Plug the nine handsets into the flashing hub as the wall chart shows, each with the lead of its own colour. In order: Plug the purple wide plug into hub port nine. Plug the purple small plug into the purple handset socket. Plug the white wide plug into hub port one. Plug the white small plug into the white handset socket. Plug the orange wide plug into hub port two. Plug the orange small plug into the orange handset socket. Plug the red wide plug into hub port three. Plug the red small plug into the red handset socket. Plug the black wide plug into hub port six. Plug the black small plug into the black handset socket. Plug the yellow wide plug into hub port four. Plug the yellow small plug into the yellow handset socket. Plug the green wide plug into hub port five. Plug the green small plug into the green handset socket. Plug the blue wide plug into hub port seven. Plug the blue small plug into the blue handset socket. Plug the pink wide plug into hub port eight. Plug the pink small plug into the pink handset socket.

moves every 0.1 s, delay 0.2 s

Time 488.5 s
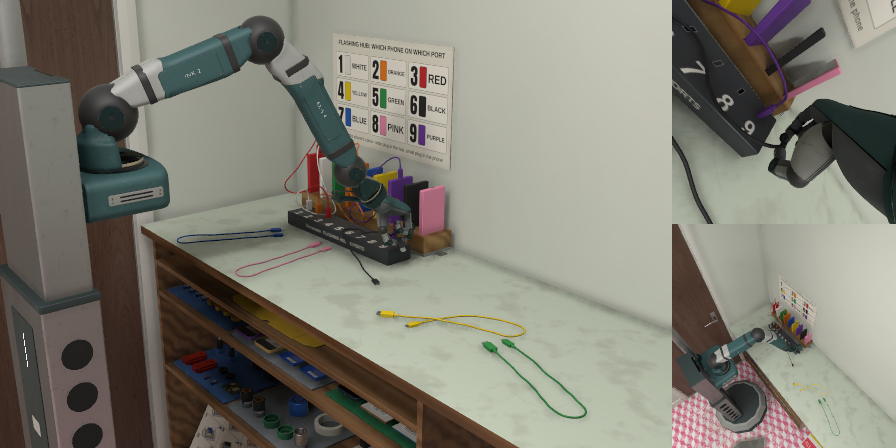C519 R537675715519597484579495561004t519532607i518559608m506545563e461551685

R488489499t500507496i502491495
R476478500501500501500t500509495i502489494
R467473509503501502500
R462477520505501504500
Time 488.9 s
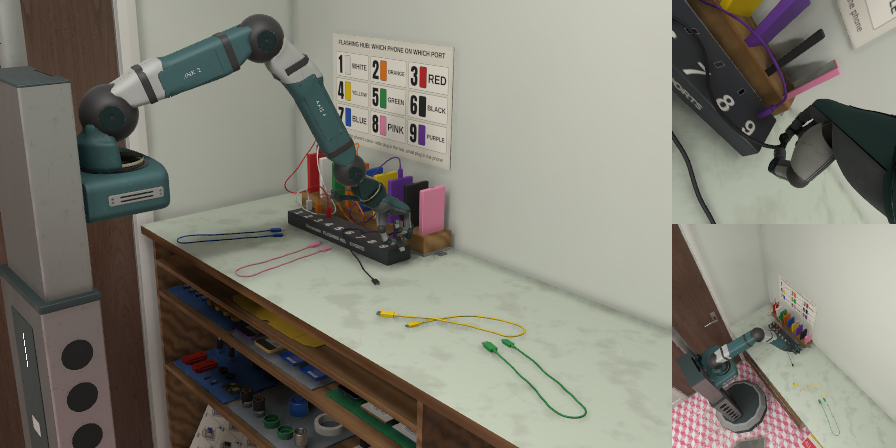C519 R534672715519597484579495562004t519532607i518559608m506545563e459545685

R462485530506501505500
R464491538507501505500
R467495544507500506500
R473496548507500506500
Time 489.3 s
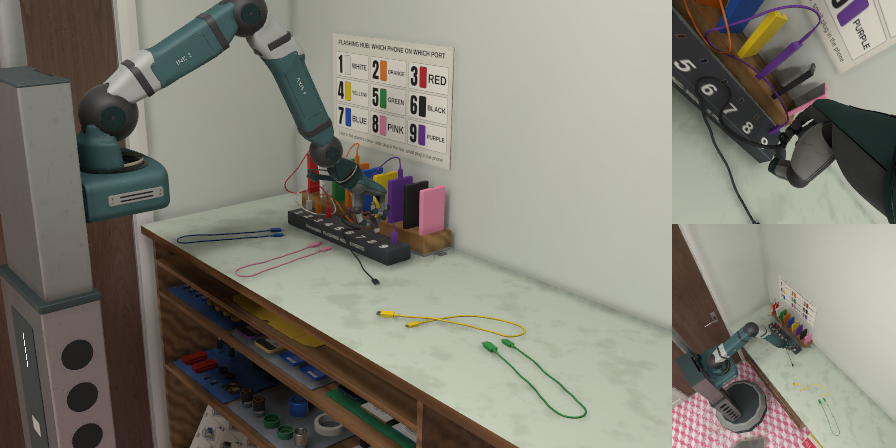C519 R520664722514598490580494560004t519532607i518559608m506545563e452537688

R485498551506499505500
R497501552504498504500
R505509546503498502500
R507518536502498501500
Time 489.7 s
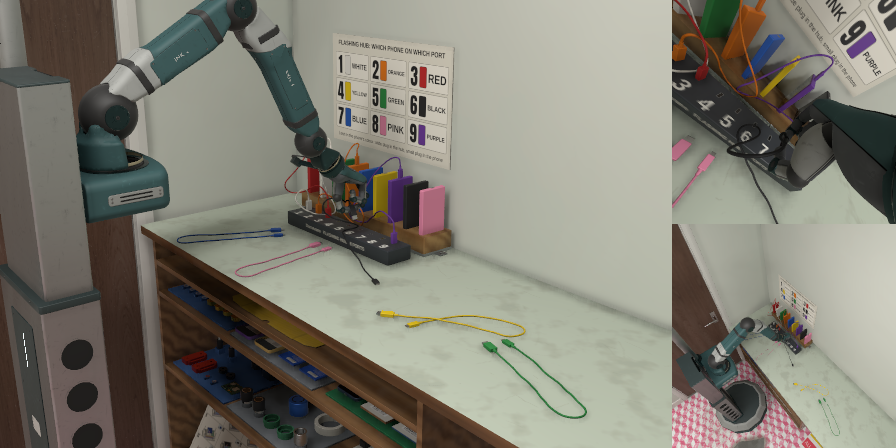C519 R509663745506600500580495560004t519532607i518559608m506545563e446538698

R506523521
R504523509t500510495
R502515502
hold
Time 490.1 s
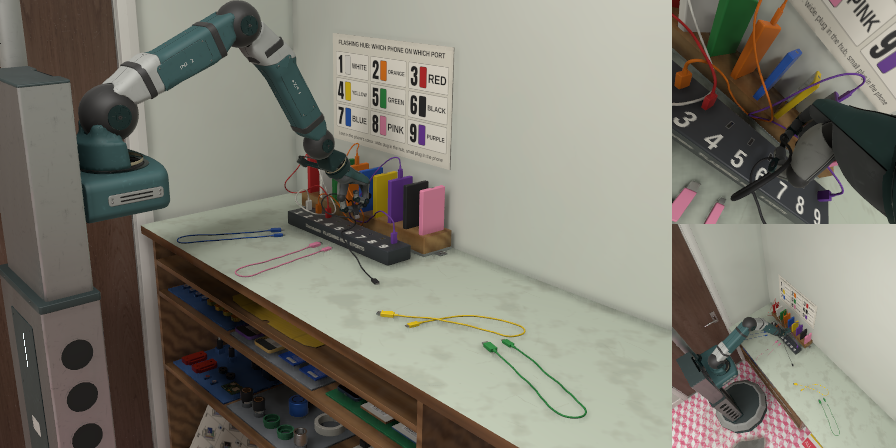C519 R511669757504600502578495562004t519532607i518559608m506545563e448546704

hold
hold
hold
R500504500t500512494i502487494
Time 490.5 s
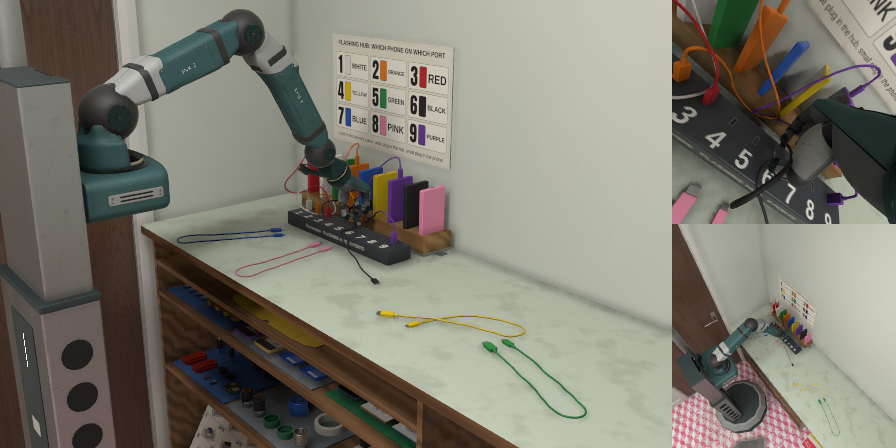C519 R512673758505600503578495562004t518532607i518559608m506545563e449549705

R500507501t501513493i503486493
R500507500
R501505499t501514493i503486492
R502504498
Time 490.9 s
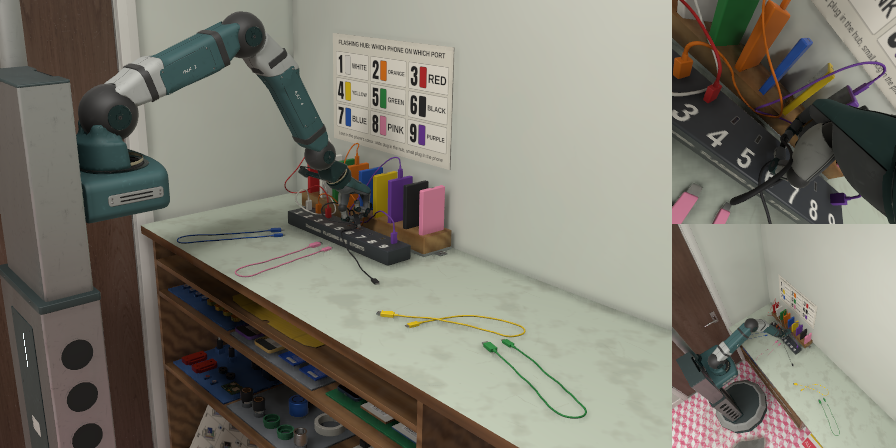C519 R512675758504600503578495562004t518532607i518559609m506545563e450551705

R503503497
R503501496
R503501495499500500500
R503501495
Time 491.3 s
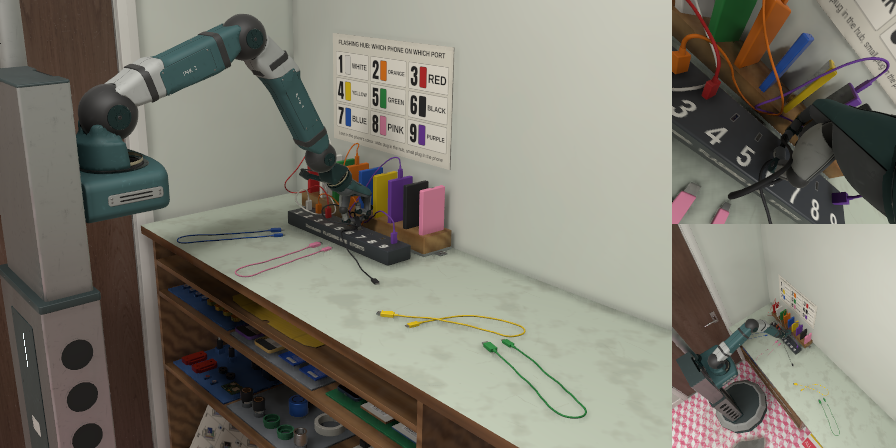C519 R513676757505600503579495562004t519532607i518559609m506545563e450552705

R503501495
R503501496
hold
R501501499500500500500
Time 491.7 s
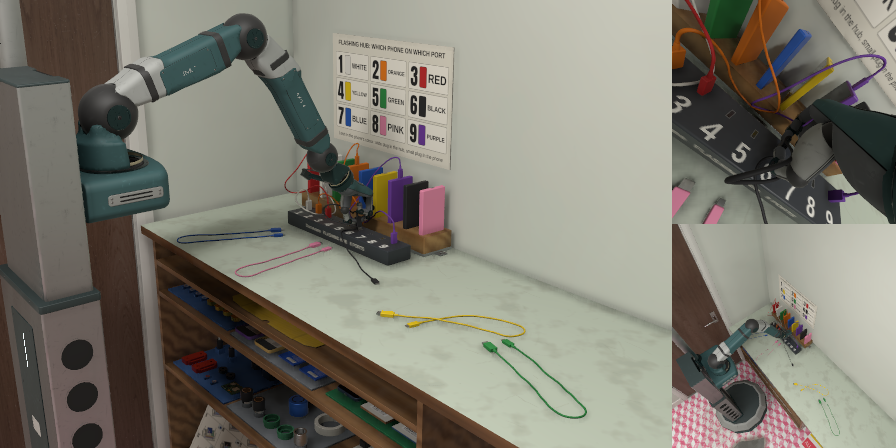C519 R514675756505600502579495562004t519532607i518559609m506545563e451552704

hold
R501502499t500516491i503484490
R502504498t500517491i503483490
R502506498t500517490
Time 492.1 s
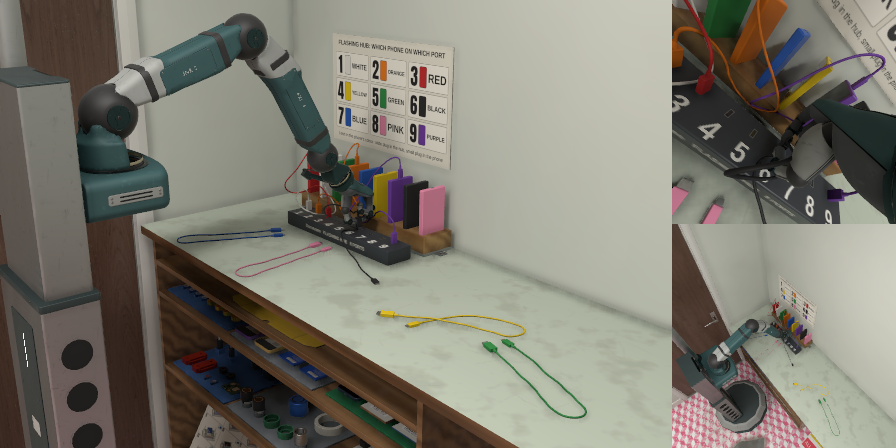C519 R514675756505600502579495561004t519532607i519559609m506545563e451552704

R502507498i503483489
R501508499
R501508499
R501508499
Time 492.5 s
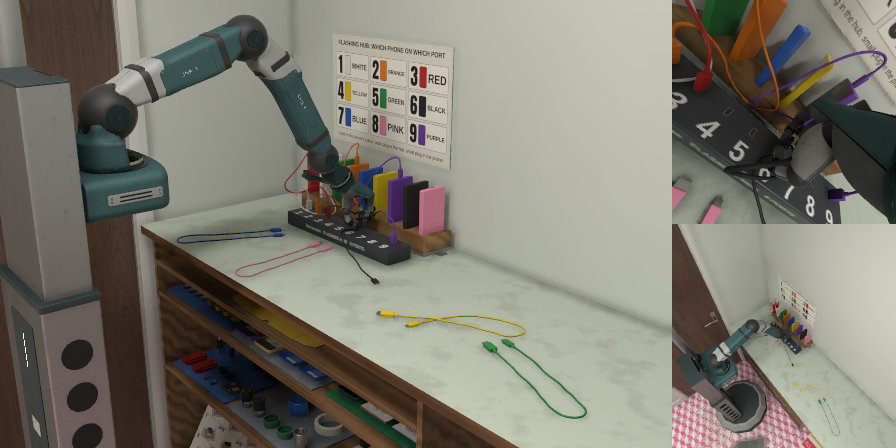C519 R514676755505600502579495561004t519532607i519559608m506545563e451552704

R501508498
hold
R501507499
R501505498
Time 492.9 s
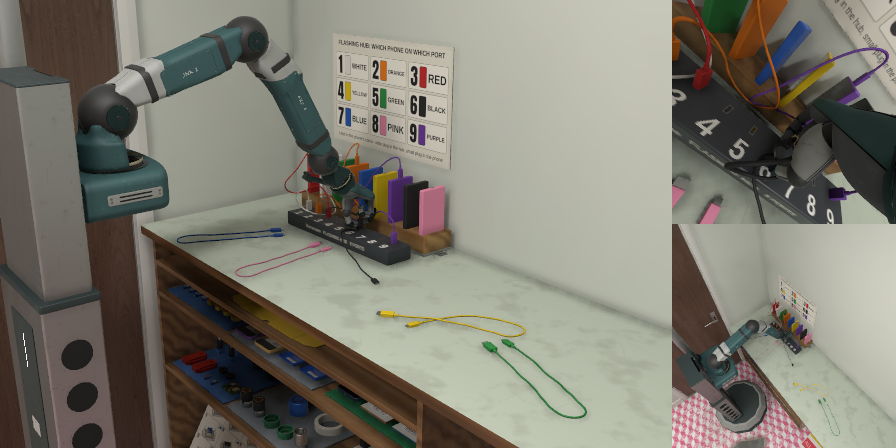C519 R514677755505600502579495561004t518533606i518559609m506545563e452553704

hold
R501505498499500500500
R501506499
R500506501500500500500
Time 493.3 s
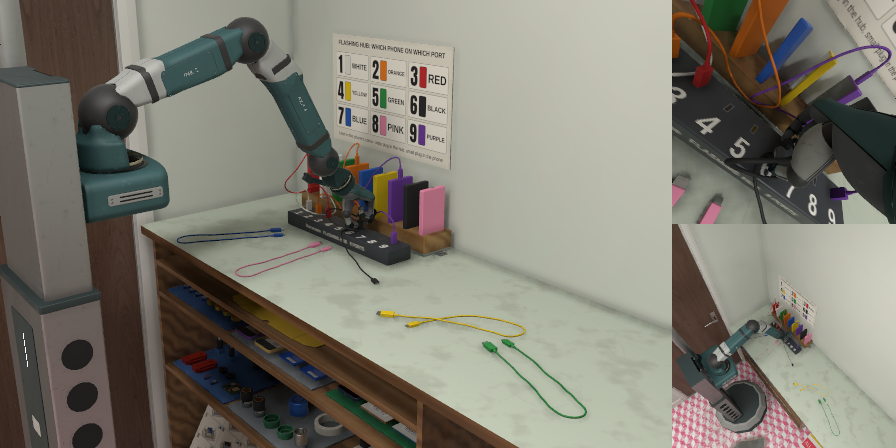C519 R515678755506600501579495561004t519532607i518559608m506545563e452554704

R499506501
hold
hold
R500503500
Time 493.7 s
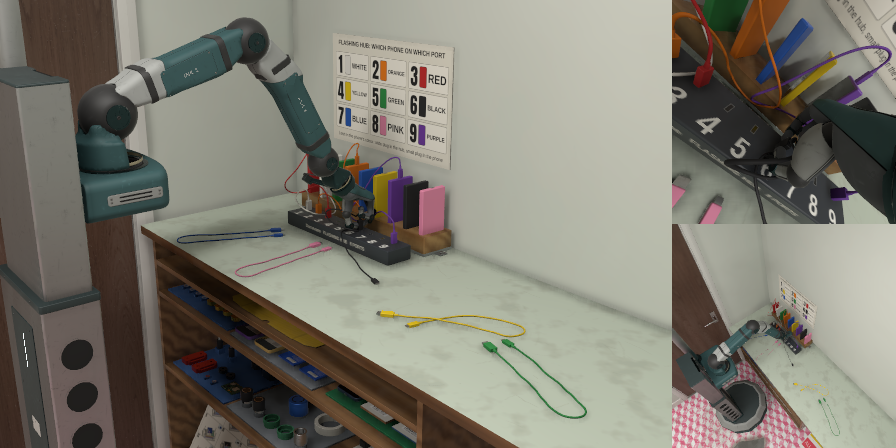C519 R514678755506600502579494561004t518532606i518559609m506545563e452554704

R500500500t501517491
Rt501513494i503488493m500500502
R500500500t500504498i501497497m500500506
Rt499498501i499504499m500499510
Rt499497501i497506499
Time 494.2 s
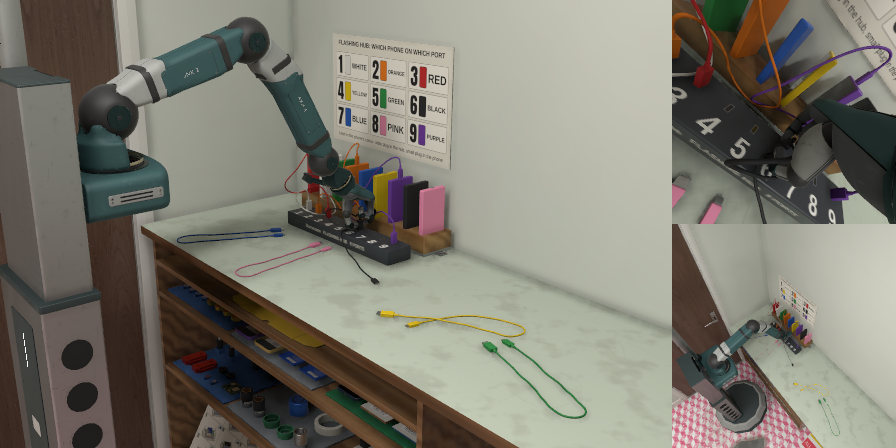C519 R514678755505600502579495561004t518532607i519559609m506545563e452553704

R501500500i498506500m500500505
Rt499498500i499503500m500500502
Rt499499498m500500502
R500499499i500499500
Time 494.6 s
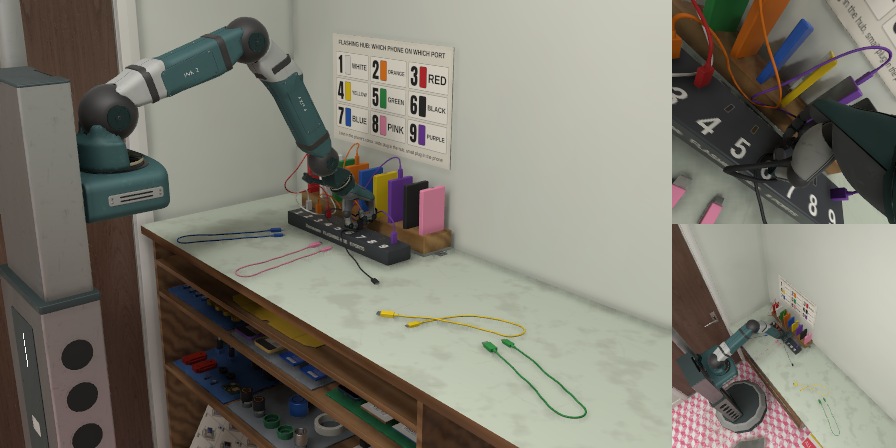C519 R515678755505600502579495562009t518530608i518564608m506544573e452553704

R503494495499500500500
R507488490499500499500
R506477489499500499500
R502467490t501500501
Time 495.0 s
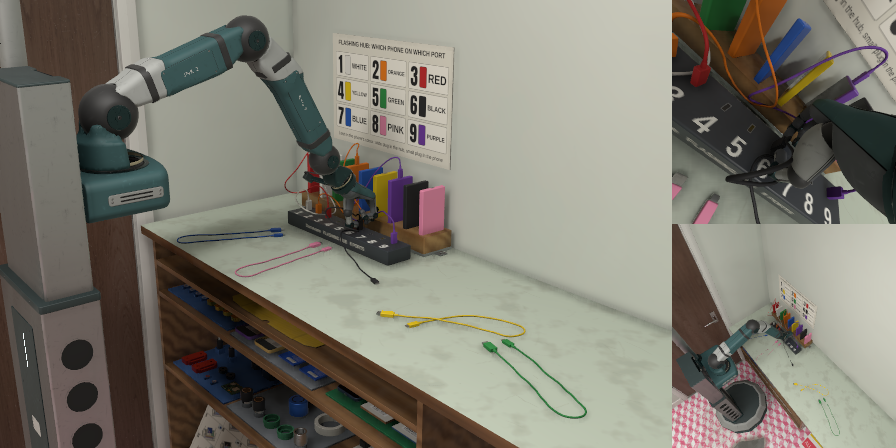C519 R515676754506600501579495562010t517529606i518564608m506544575e452553704

R500459488499501500500t501502500i501497499m500500499
R501460482499503500500t501501501i500499500m500500499
R503473467500506501500t500502499i500497499
R505488452500509501500t500501500i499500500m500500501
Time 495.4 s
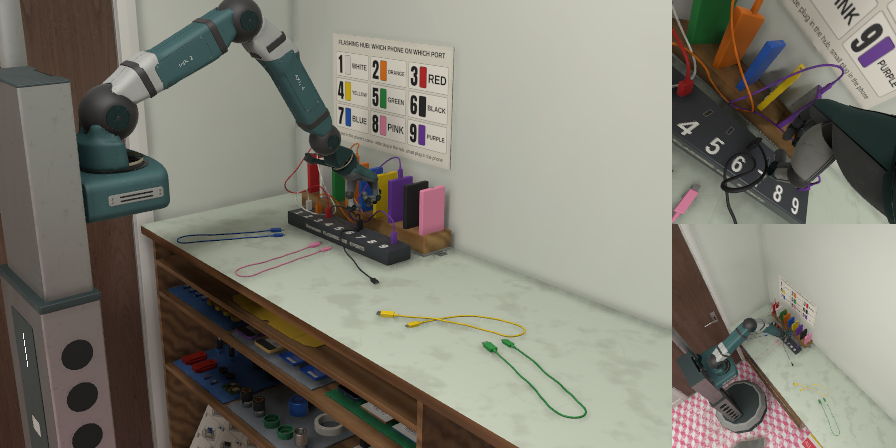C519 R517661749507600500579495561009t518530606i518563607m506544574e449542699

R506496446500510501500m500500501
R506498444501511501500
R505499444501512501500
R506499444501512501500
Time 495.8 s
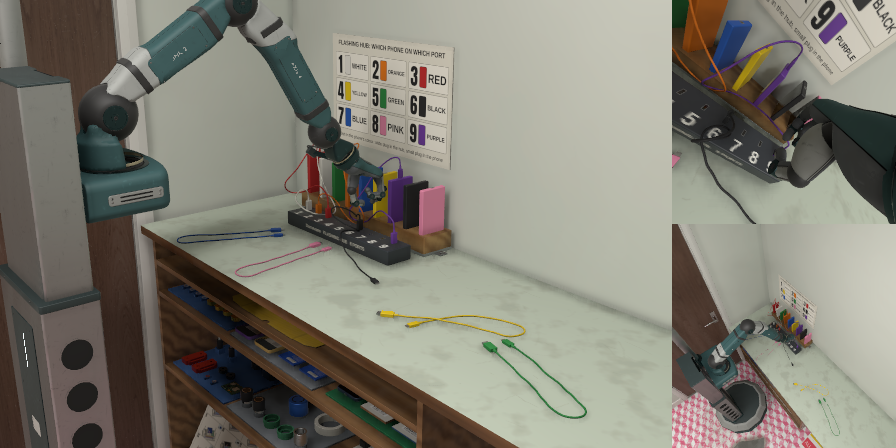C519 R518656729506600500587495550007t518531606i518563607m506544574e448533690

R506504444500512501500
R506510446500511501500
R505524453500510501500
R505535460500509501500
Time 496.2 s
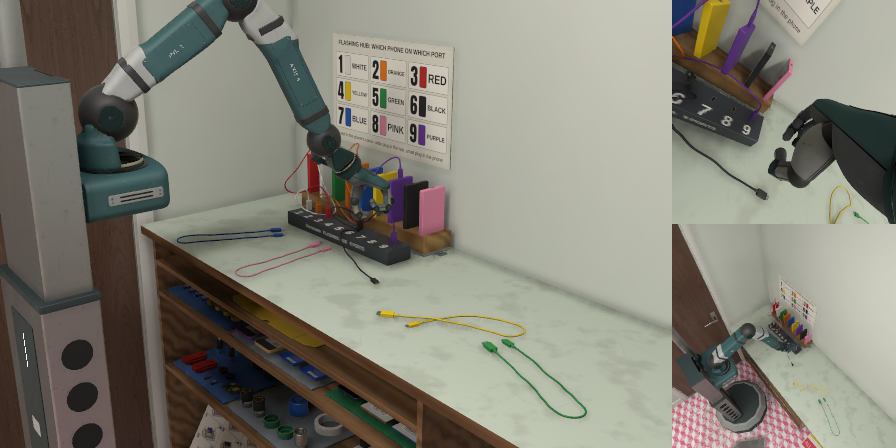C519 R521657706504600501594496533007t518531606i518563607m506544574e450529679

R504540467500507501500
R503537473500505500500
R501531479500504499500
R501524484500503500500
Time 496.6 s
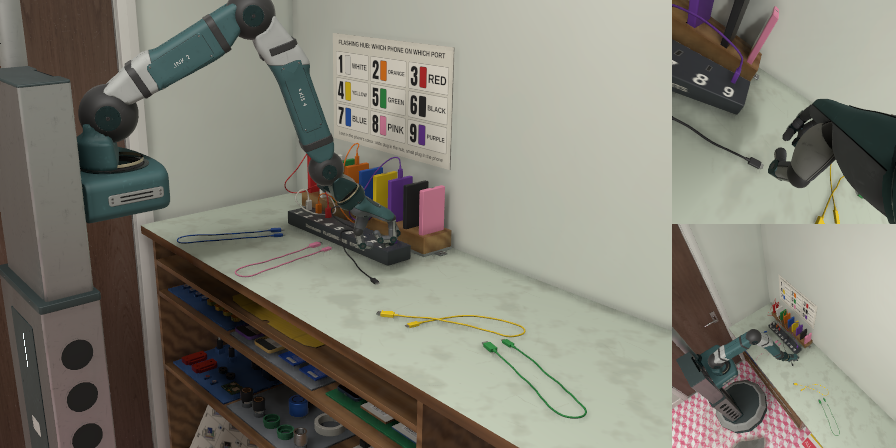C519 R522671690503600501598497522007t518531606i518563608m506544574e458537673

R501513491500502500500
R500505496
hold
hold
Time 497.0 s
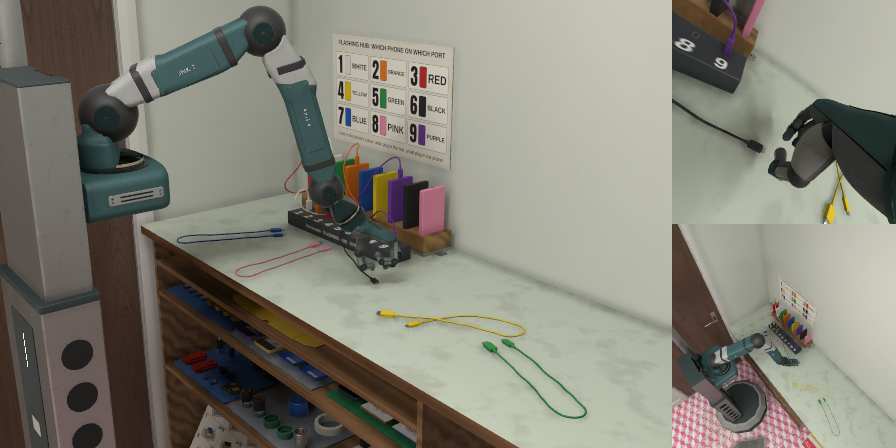C519 R523680685503600501598497518007t518531606i518563608m506544574e463546670

R497507508500498502500
R495515515499497503500
R495518516499496503500
R495516514499497503500
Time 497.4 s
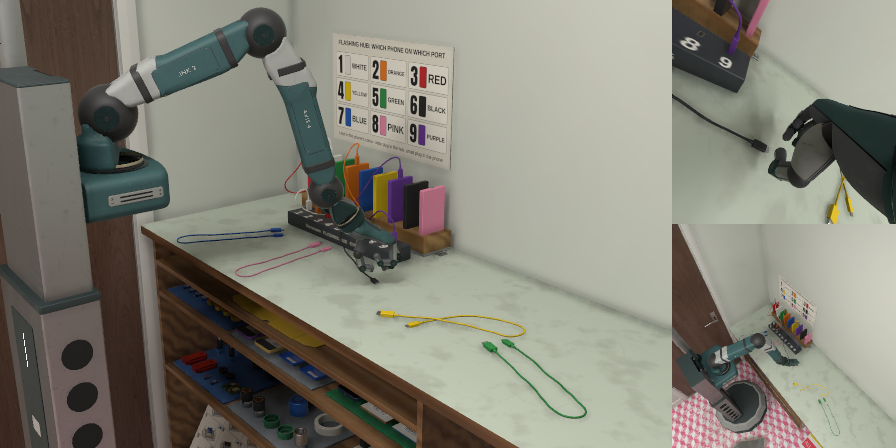C519 R522682687502600500598498520007t518531606i518563608m506544574e463546671

R497513508
R498510504
R499508502500500500500
R500507501
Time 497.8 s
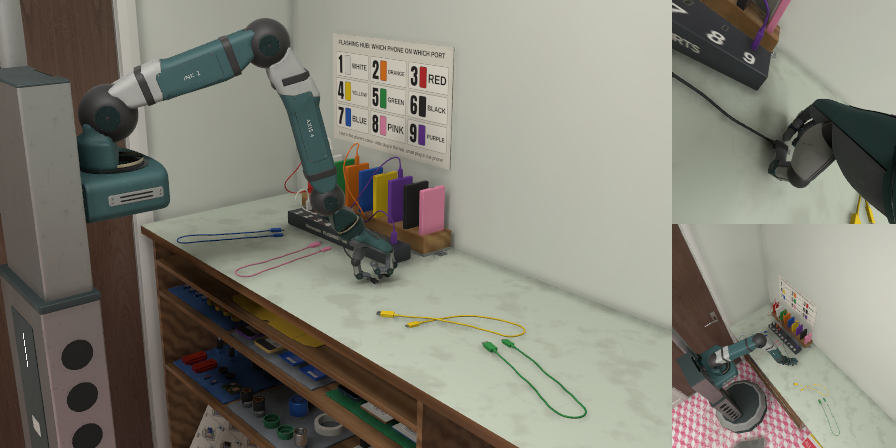C519 R520689691498600499597502523007t518531606i518563608m506544574e465552675

hold
R499503500i500501501
Rt500504500i500497501
R499503500
Rt500504500i500496501
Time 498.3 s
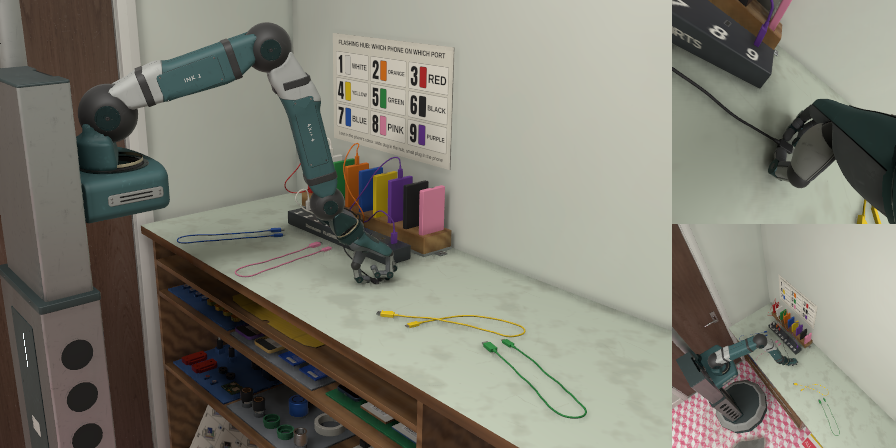C519 R520690692499600500597501523007t518531606i518562606m506544574e466554675

Rt500503500i500496501
Rt500498500i500500501
Rt500500499i500499500m500500498
Rt500501498i500498499m500500497
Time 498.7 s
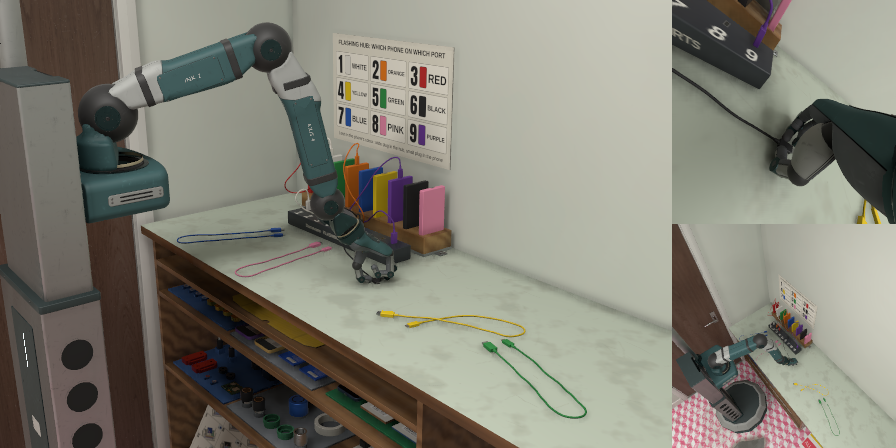C519 R521690692499600500597501523002t518535607i518560607m506544574e466554675

R498502500t500503498i500497499
Rm500500497
R499501499m500500497
R499500499m500500497
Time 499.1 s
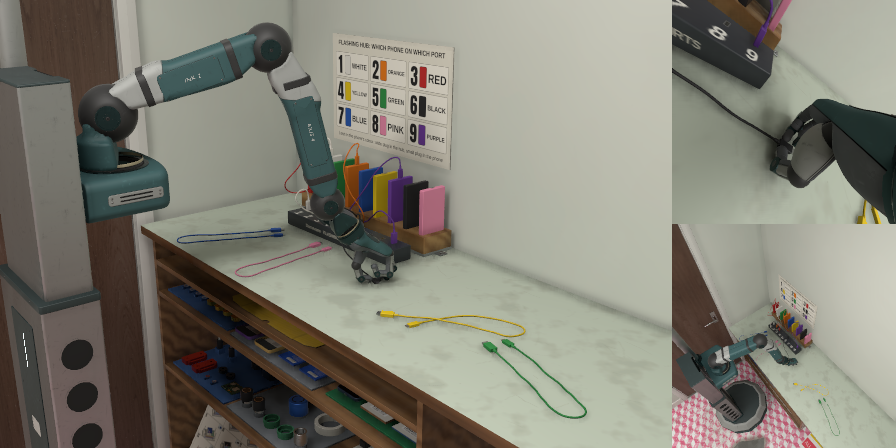C519 R520690692499600500597501523002t517534605i518559607m506544572e466554675

Rt500502500m500500497
R499499500i500497499m500500497
R499497500m500500497
R500496500m500500497
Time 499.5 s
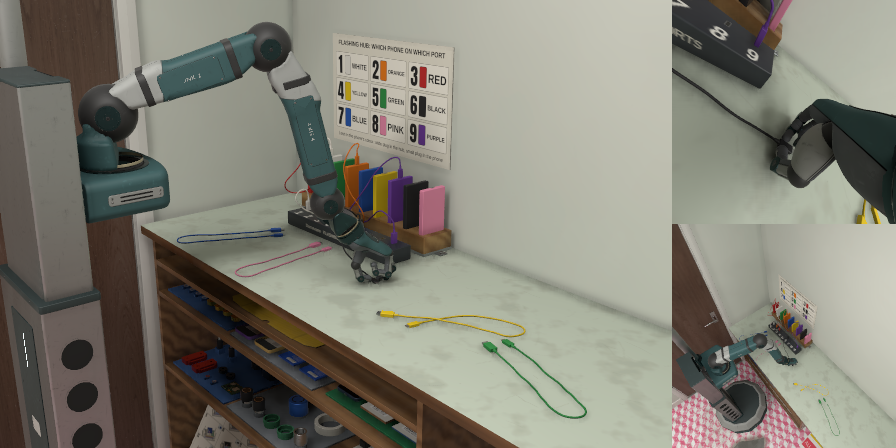C519 R520690692498600500597502523002t517535605i518559607m507544568e465554675

hold
hold
hold
hold
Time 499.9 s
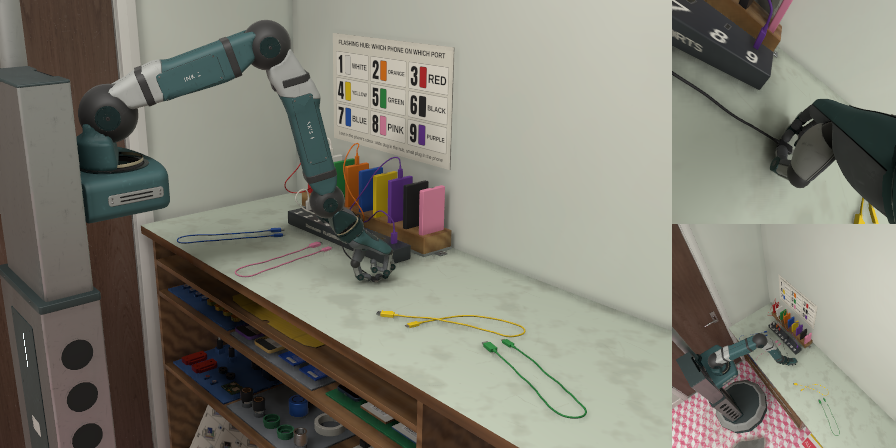C519 R520689692498600500597502523002t517535606i518559607m507544565e465553675

R503489503t501504499i501496499m500501500
R506479507500499500500t501506497i501494497
R508476510499497500500t501507497i501493497m500501499
R510477513498495499500t501508497
R514481518497492498500
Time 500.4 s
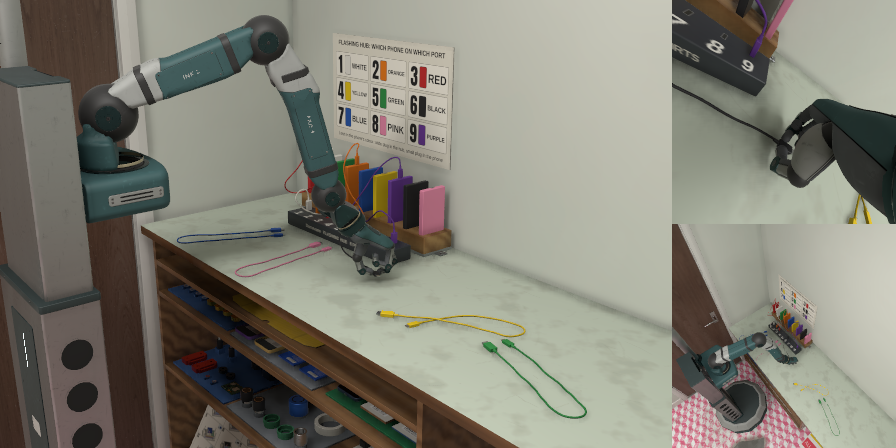C519 R521685693498600500597502524002t518535606i518558607m507544565e464549675

R517486523496489496500m500500499
R518490525495488495500i502492496
R518493525494487495500
R515497525494486494500
